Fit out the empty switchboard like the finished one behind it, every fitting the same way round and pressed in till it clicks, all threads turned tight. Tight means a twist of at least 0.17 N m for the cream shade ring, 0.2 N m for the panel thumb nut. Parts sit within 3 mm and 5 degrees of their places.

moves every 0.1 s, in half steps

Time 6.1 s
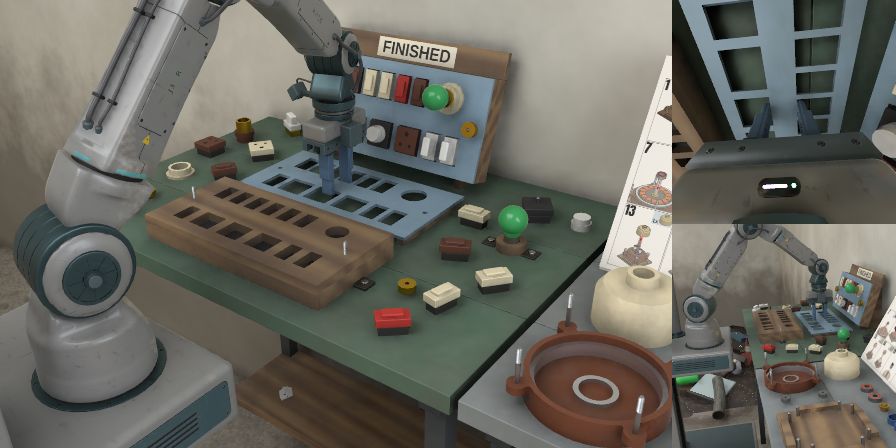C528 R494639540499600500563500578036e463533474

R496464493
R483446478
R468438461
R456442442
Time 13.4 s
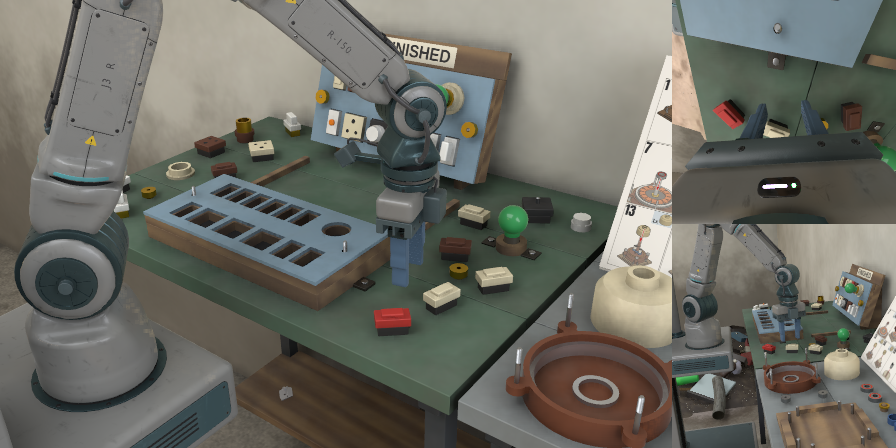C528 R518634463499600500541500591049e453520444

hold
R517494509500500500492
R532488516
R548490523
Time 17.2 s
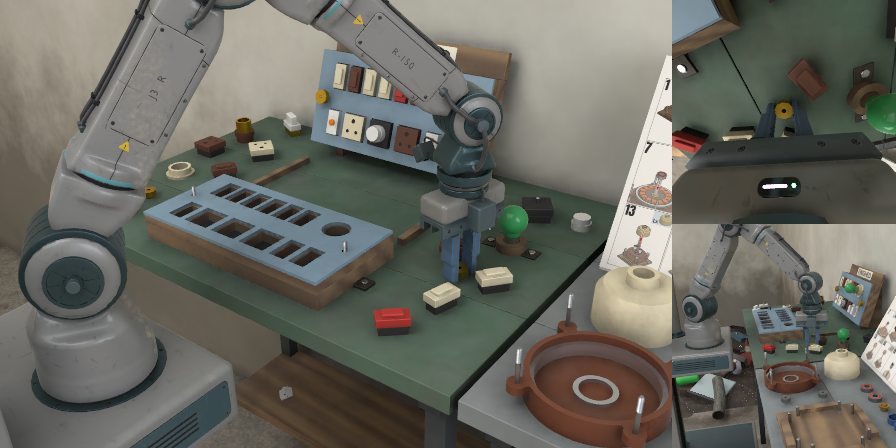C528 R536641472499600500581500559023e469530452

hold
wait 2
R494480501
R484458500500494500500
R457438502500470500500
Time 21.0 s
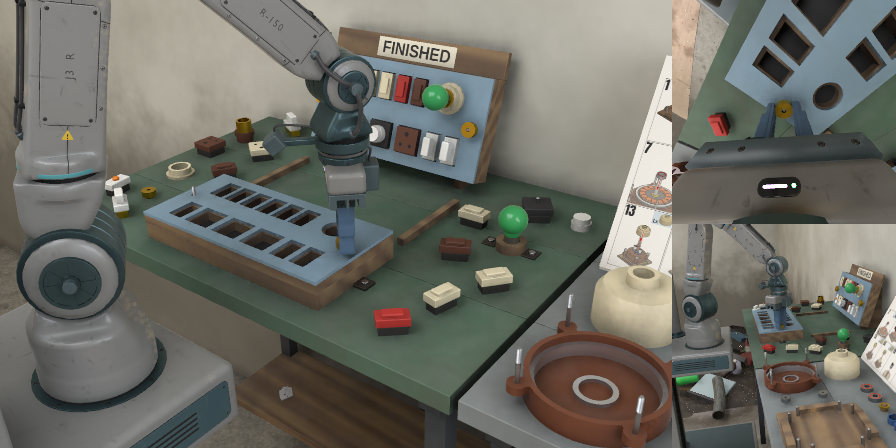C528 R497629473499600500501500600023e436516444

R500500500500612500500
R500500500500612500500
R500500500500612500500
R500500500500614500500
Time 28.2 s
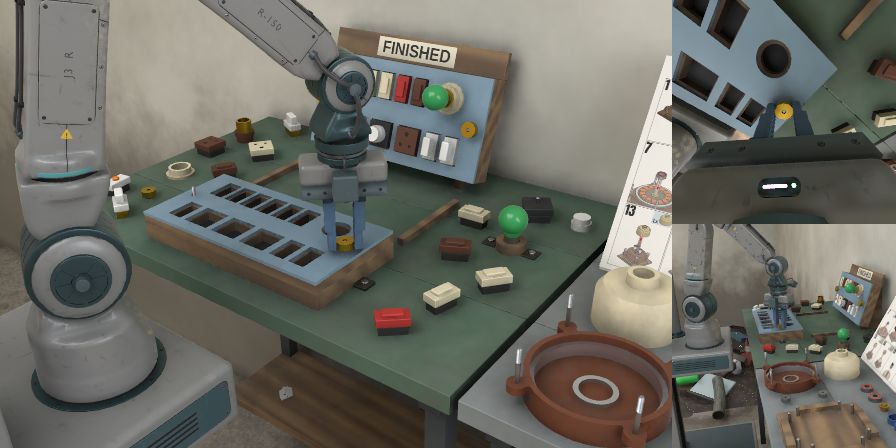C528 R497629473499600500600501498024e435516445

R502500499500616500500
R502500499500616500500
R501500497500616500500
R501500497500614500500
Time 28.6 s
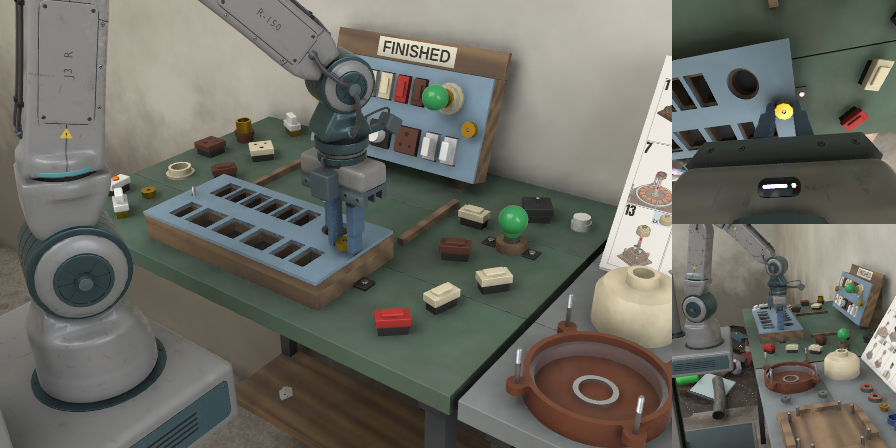C528 R497629473499600500565501424024e435516445

R501500497500614500500
R501500497498616501500
R501500497498616501500
R501500497500610500500
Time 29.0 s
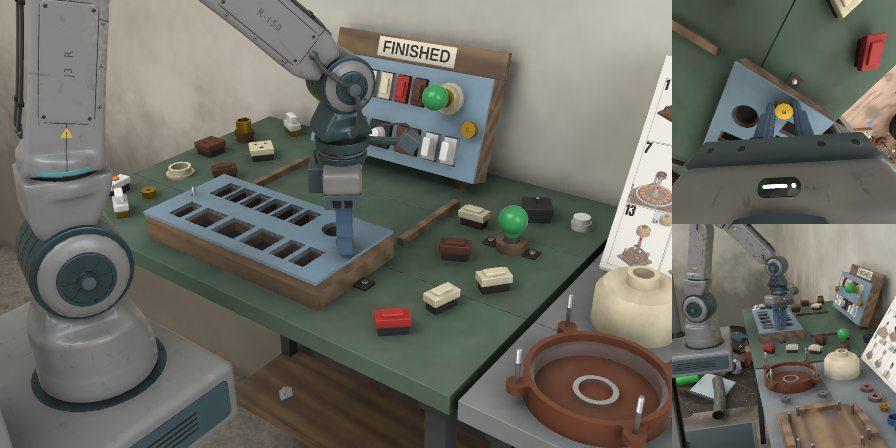C528 R497629473499600500487500401024e435516446

R501500497499584498500
R501500497500558500500
R501500497500542500500
R499500498500538500500
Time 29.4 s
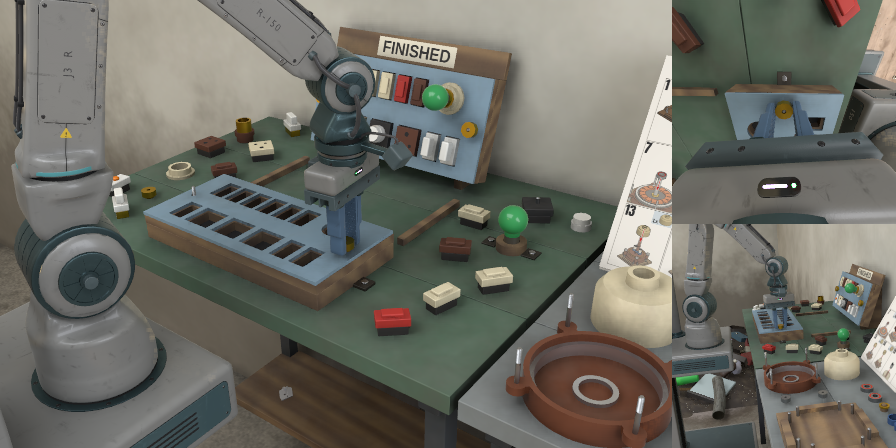C528 R497629473499600500442500418024e434516446

R499500498500538500500
R499500498500544500500
R499500498498568501500
R499500498498596501500
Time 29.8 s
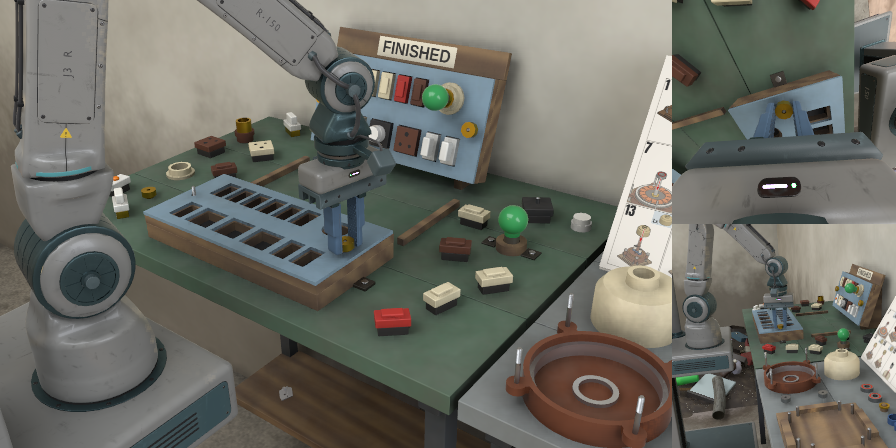C528 R497629473499600500417500444024e434516446

R499500498498612501500
R499500498498616501500e501500495
R499500498498616501500
R499500498500616500500
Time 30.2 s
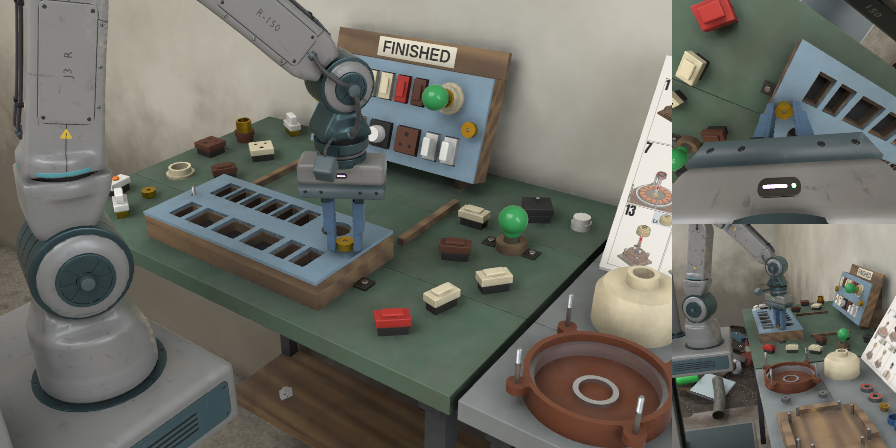C528 R497629472499600500403499523024e434516445

R498500501500616500500
R501500502500608500500
R501500502500568500500
R501500502500526500500
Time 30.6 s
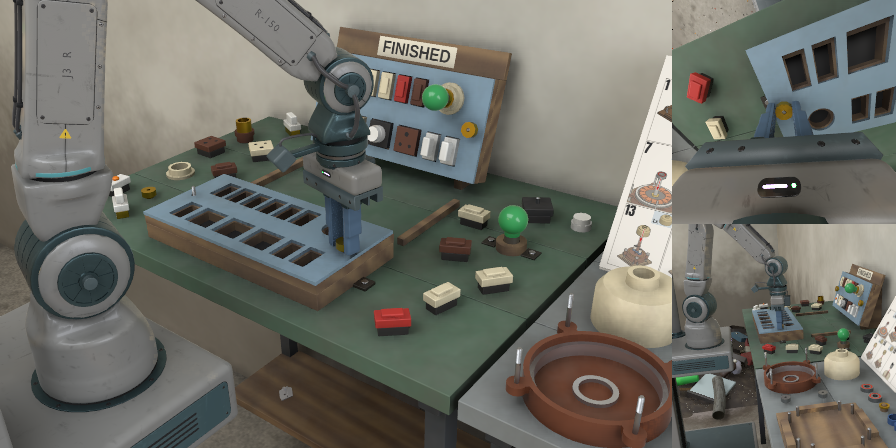C528 R497629472499600500441499581023e434516446

hold
hold
R503500501500454500512
R502500499500406500500
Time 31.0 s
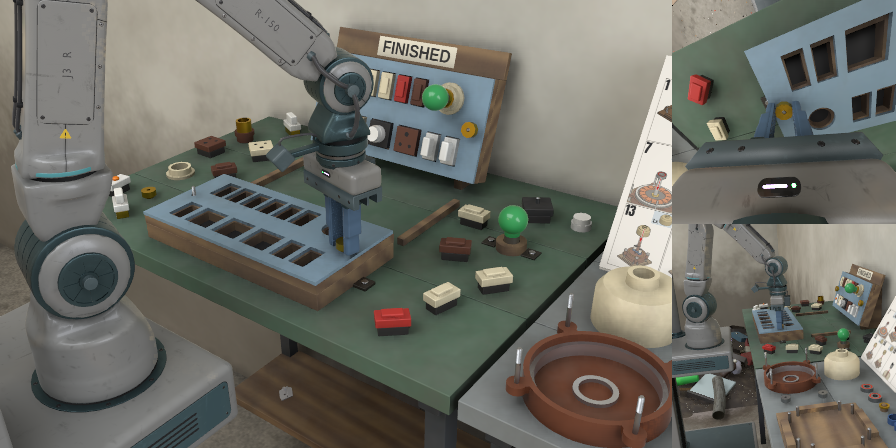C528 R497629472499600500434499575029e434516446

R502500499500384500500
R499500498500384500500
R500500500500384500500
R500500500500384500500
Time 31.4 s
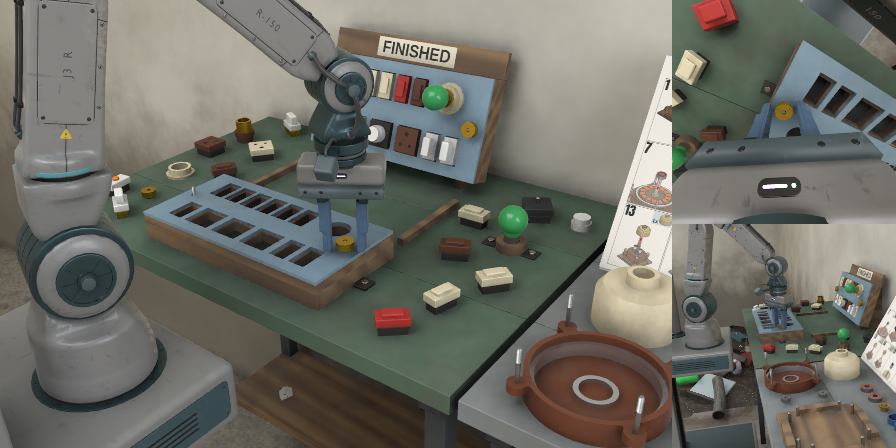C528 R497629472499600500400499501035e434516445

R502500499500384500500
R500500500500384500500
R500500500500384500500
R500500500500386500500
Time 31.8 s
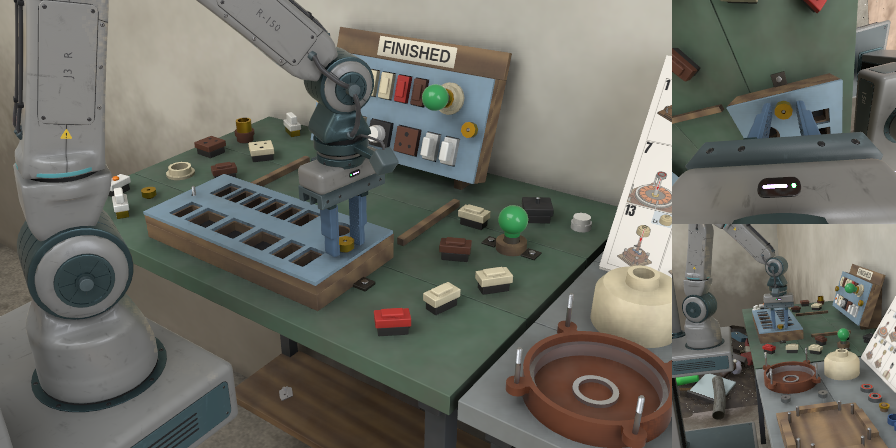C528 R497629472500600500433500426035e434516445

R502500499500386500500
R501500502501384502500
R501500502501384502500
R500500500500384500500
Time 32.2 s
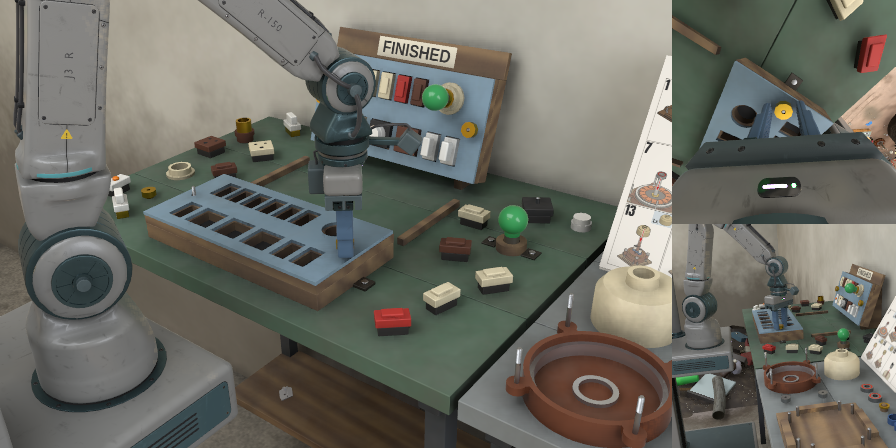C528 R497629472499600500510500400035e435516445

R500500500500384500500
R500500500500384500500
R500500500500384500500
R500500500500384500500
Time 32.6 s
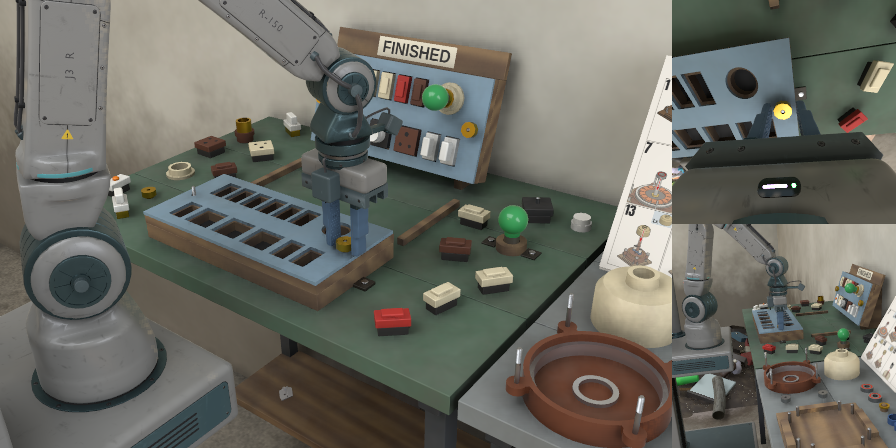C528 R497629472499600500581501441035e435516445

R500500500500384500500
R500500500500386500500
R498500501500384500500
R499500503500384500500
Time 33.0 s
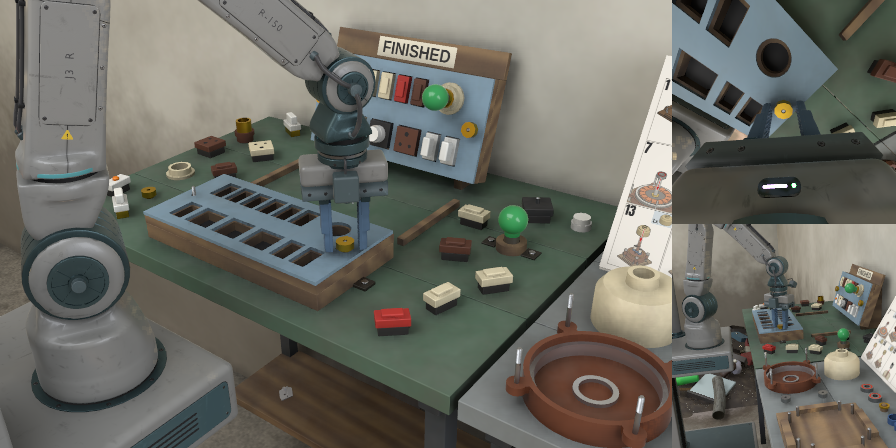C528 R497629473499600500598501521035e435516445

R500500500500384500500
R500500500502384499500
R500500500502384499500
R500500500500386500500
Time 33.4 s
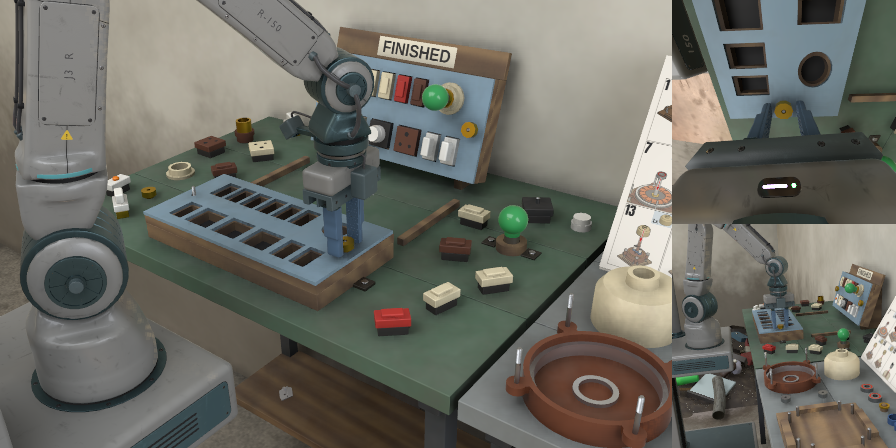C528 R497630473500600500550500587035e435516444

R500500500500384500500
R499500498500392500500
R499500498500432500500
R500500500500474500500
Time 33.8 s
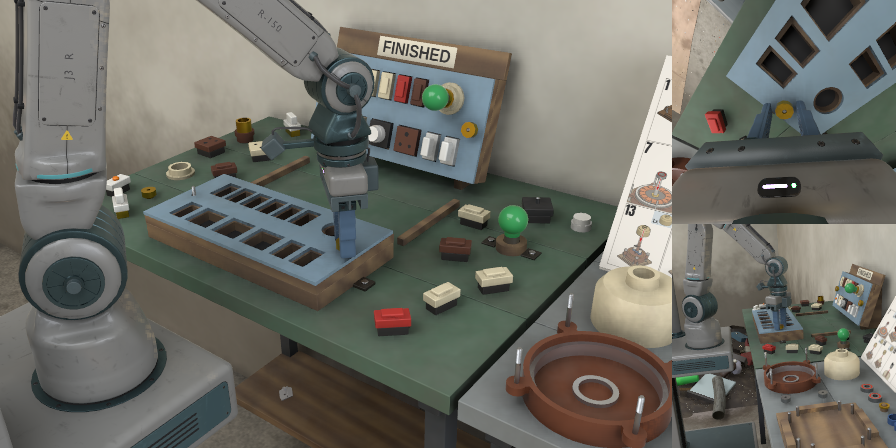C528 R497630472500600500482500598035e435516444

hold
hold
R500500500500546500477
R500500500500592500500
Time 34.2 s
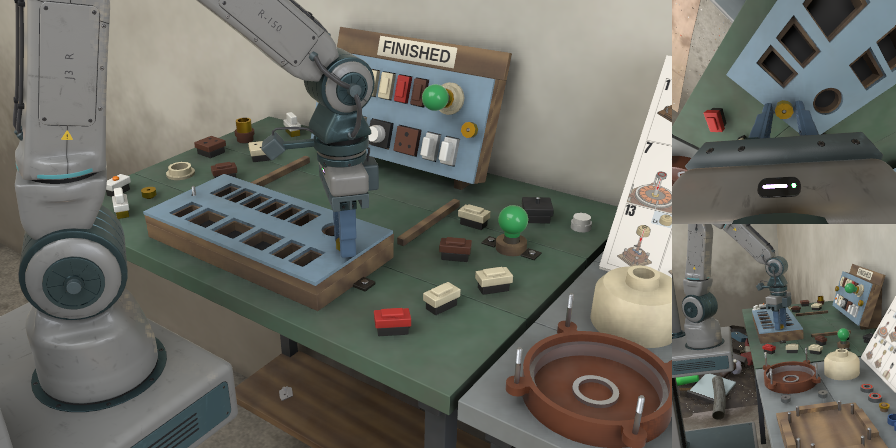C528 R497630473500600500491500600025e435516444

R500500500500614500500
R500500500500616500500
R500500500500616500500
R500500500500616500500
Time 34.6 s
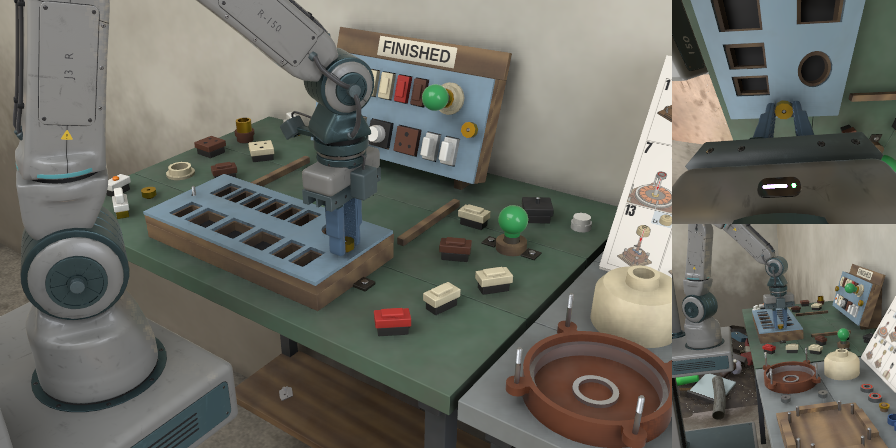C528 R497630473500600500559500580024e435516444

R502500499500616500500
R502500499500616500500
R502500499500616500500
R502500499500616500500
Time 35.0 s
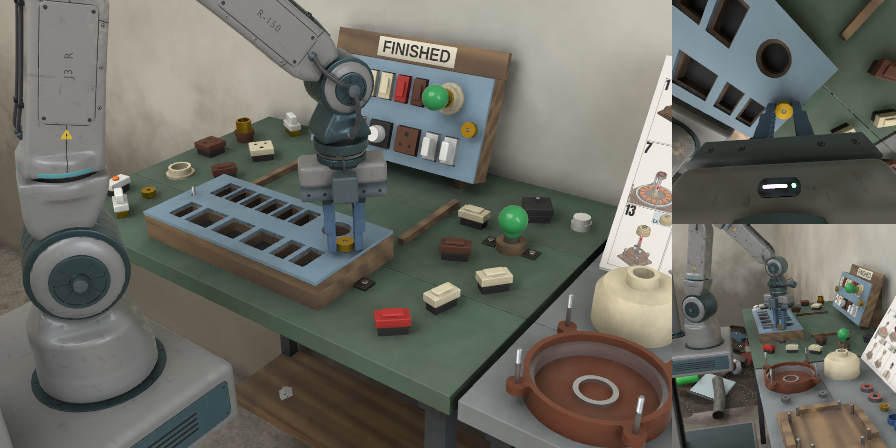C528 R497630473500600500600500499024e435516445

R502500499500616500500
R502500499500616500500
R502500499500616500500
R502500499500616500500
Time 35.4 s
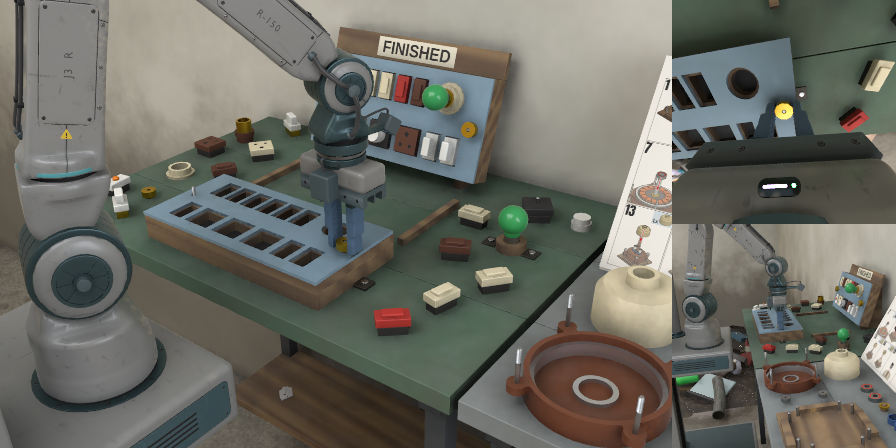C528 R497630473500600500566500425024e435516445

R502500499500616500500
R501500497500616500500
R501500497500616500500
R501500497500616500500
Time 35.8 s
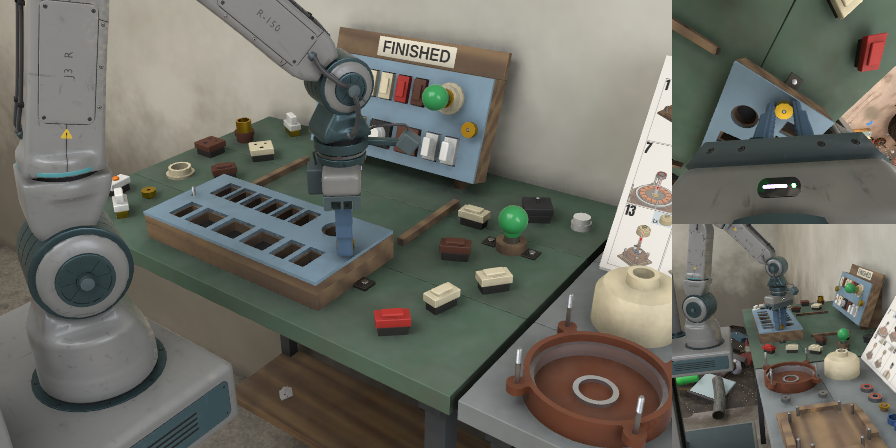C528 R497630473500600500488500401024e435516446

R501500497500616500500
R501500497500616500500
R501500497500616500500
R501500497500616500500
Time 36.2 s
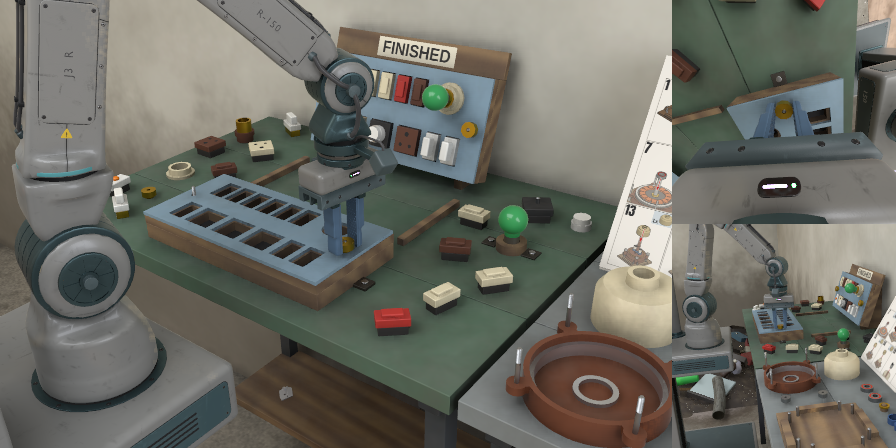C528 R497630473499600500418499443024e435516446

R499500498500616500500
R499500498500616500500
R499500498500616500500
R499500498500616500500
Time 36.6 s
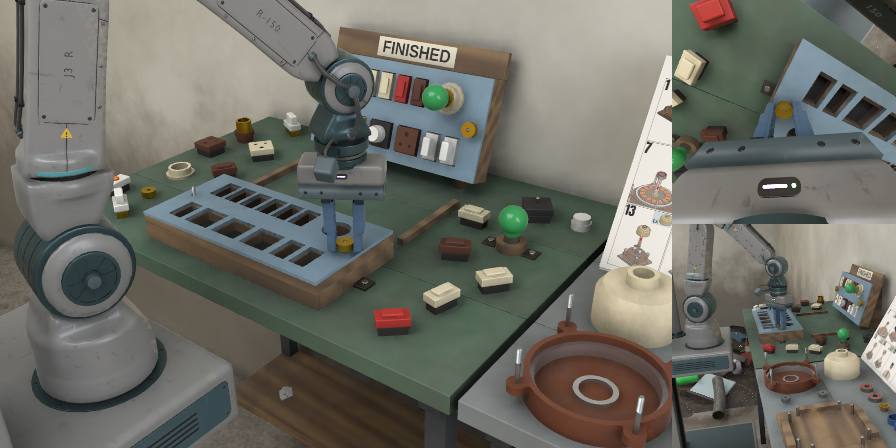C528 R497630473499600500403499523024e434516446

R499500498500616500500
R499500498500608500500
R499500498500568500500
R499498498500526500500
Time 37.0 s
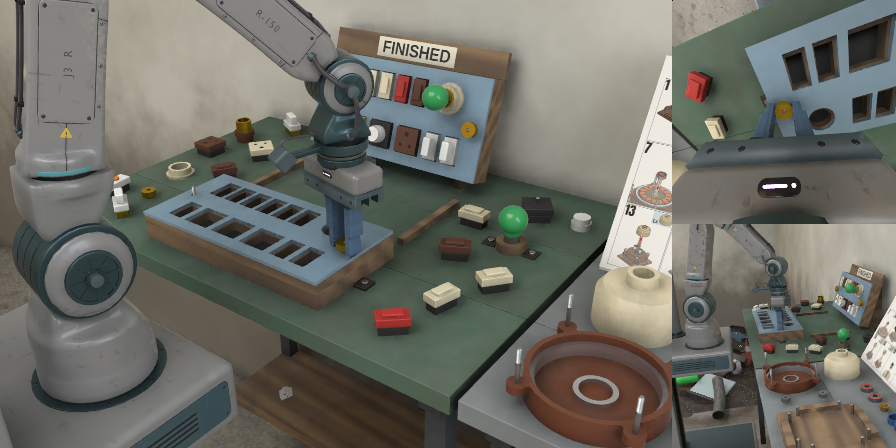C528 R497630473500600500441499581024e434516447

hold
hold
R499500498500454500511
R499500498500406500500
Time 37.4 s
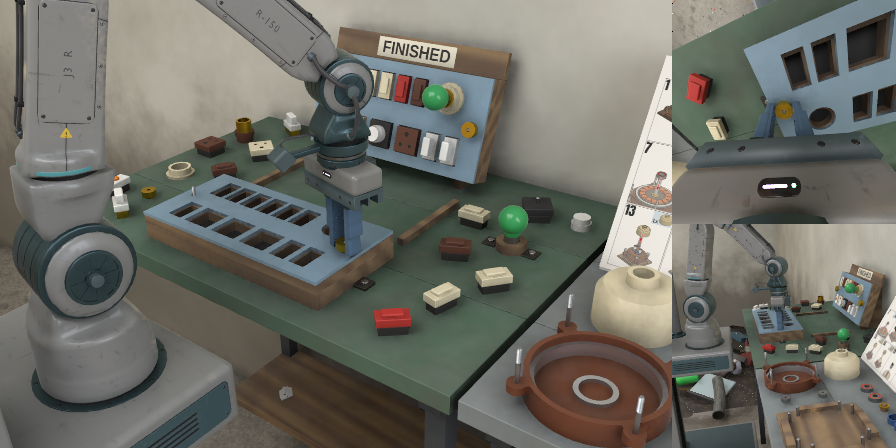C528 R497630473500600500440499580024e434516446

R499500498500384500500
R500500500500384500500
R500500500500386500500
R502500499500384500500
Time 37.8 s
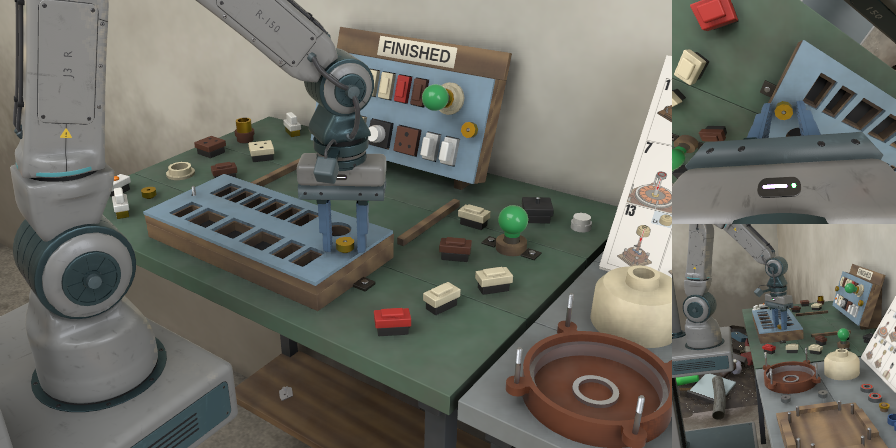C528 R497630472499600500400499501035e434516446

R502500499500384500500
R502500499500384500500
R500500500500386500500
R500500500500386500500
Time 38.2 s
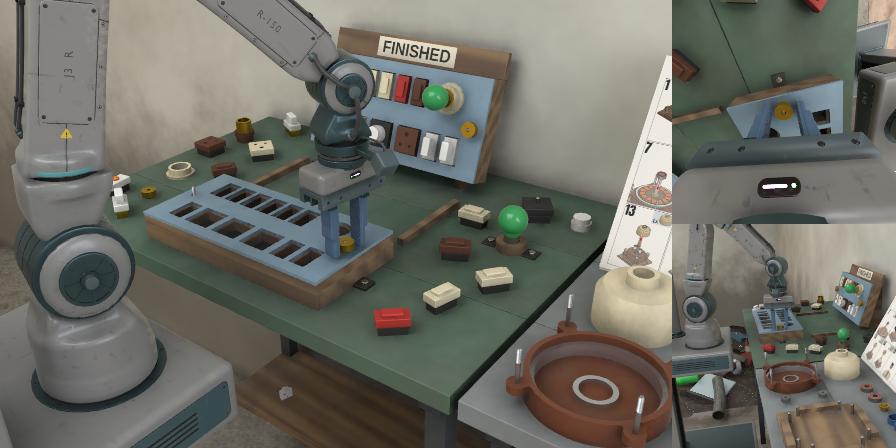C528 R497630472499600500432500426035e435516446

R500500500500384500500
R500498500500384500500
R500498500500384500500
R500500500500384500500
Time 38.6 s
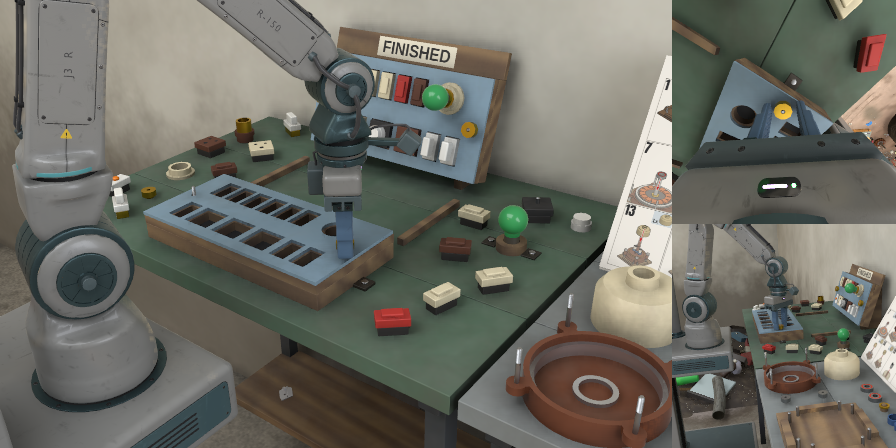C528 R497630472500600500509500400035e434516446

R501500502500384500500
R501500502500386500500
R500500500500386500500
R500500500500384500500
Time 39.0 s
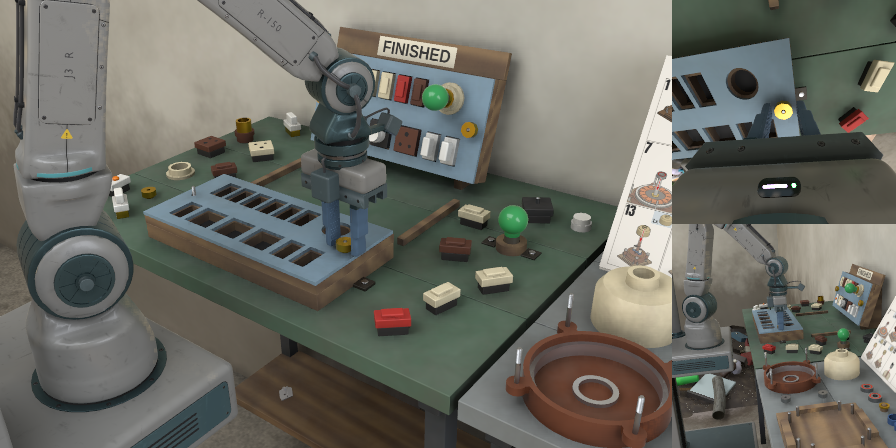C528 R497630473500600500580500440035e435516445

R500500500500384500500
R500500500500384500500
R500500500500386500500
R500500500500386500500
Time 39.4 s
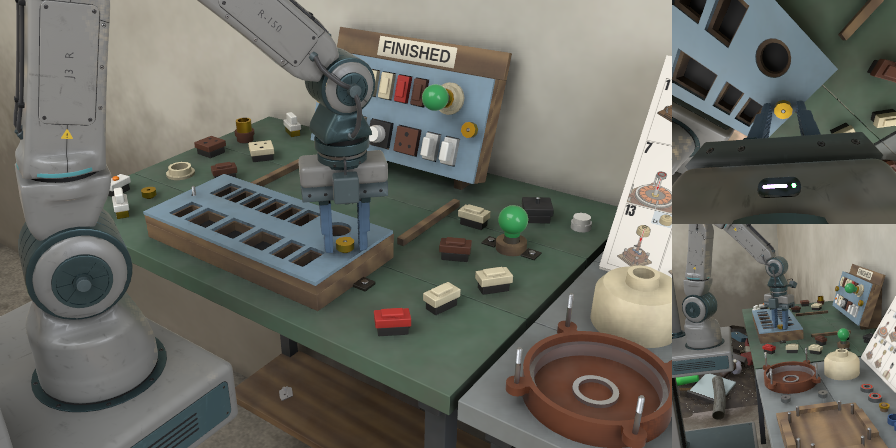C528 R497630473500600500598500520035e435516445

R498500501500384500500
R498500501500384500500
R500500500500386500500
R500500500500384500500
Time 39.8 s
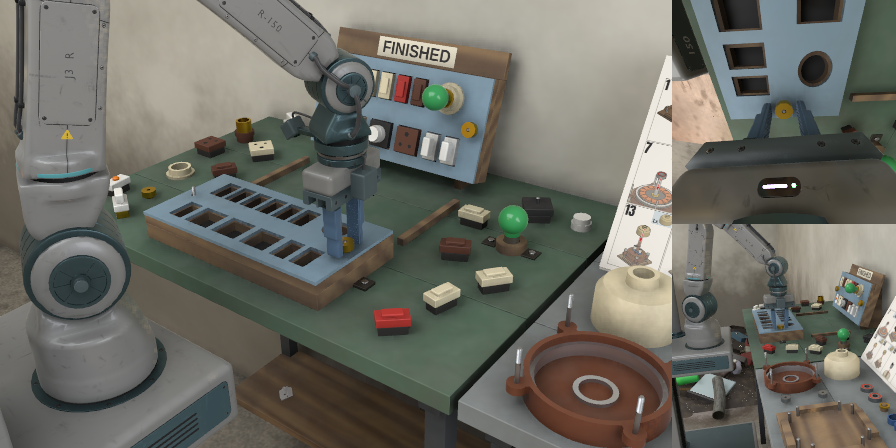C528 R497630473500600500551500586035e435516445

R500500500500384500500
R499500498500392500500
R500500500500432500500
R500500500500474500500
